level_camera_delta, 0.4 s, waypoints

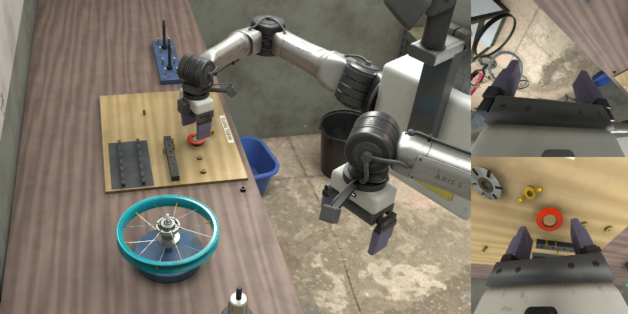R -66 919 1370, 0 100 0, 55 0 -84, 68. L 230 690 748, 0 100 0, -64 0 77, 94. Base. Camera 1830, 3 60 80, 100 -5 0

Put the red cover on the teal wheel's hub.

R502528501 L500500500 B500500500
